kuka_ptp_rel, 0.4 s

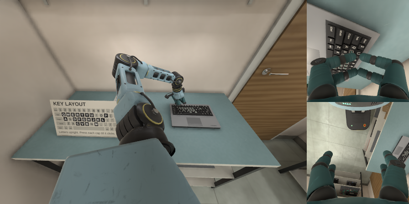R joints 144 19 -89 95 143 -101 -8, 285 -6 1236, 0 0 -100, 0 100 0, 112, tips 19 -66 131, 19 66 131, -19 66 131, -19 -66 131. L joints 49 105 -74 97 -81 50 87, 375 583 857, 27 2 -96, -10 100 0, 5, tips 19 10 109, 19 -11 110, -19 -7 108, -19 7 108. Torso joints 669. Base. Head 77 42. Camera 70 84 1375, 16 72 -68, 98 -22 0

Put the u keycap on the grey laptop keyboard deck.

R: PTP_REL {A1 0.08, A2 0.03, A3 0.06, A4 0.11, A5 0.07, A6 0.02, A7 0.10}
L: PTP_REL {A1 2.80, A2 -18.88, A3 7.30, A4 -15.14, A5 -4.87, A6 10.09, A7 -12.92}
L: GRIP(0.0)
L: SET_index({index_x 0.0, index_y 2.0, index_z -1.0})
L: SET_middle({middle_x 0.0, middle_y 1.7, middle_z -1.4})
L: SET_ring({ring_x 0.0, ring_y -1.7, ring_z -1.5})
